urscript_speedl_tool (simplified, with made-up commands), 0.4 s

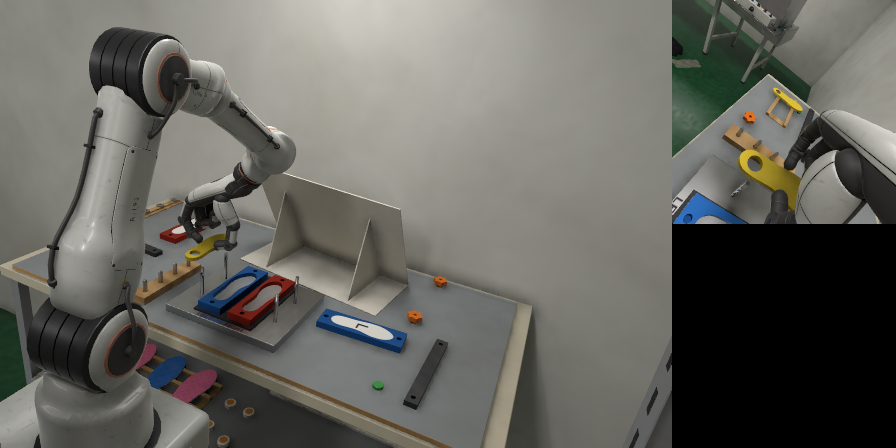R -234 545 1070, -1 100 2, -91 -2 41, 19, tips 25 39 155, 24 94 157, 9 64 89, -14 60 79, -31 59 72. Base. Camera 683, 4 39 92, 99 -11 0

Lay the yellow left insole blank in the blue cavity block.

speedl(in_tool([-0.013, -0.143, 0.134, 0.00, 0.00, 0.00]), a=5)
rq_move(249)
set_thumb([0.000, 0.000, 0.000])
set_index([0.000, 0.000, 0.000])
set_middle([0.000, 0.000, 0.000])
set_ring([0.000, 0.000, 0.000])
set_little([0.000, 0.000, 0.000])
set_base([0.000, 0.000, 0.000])
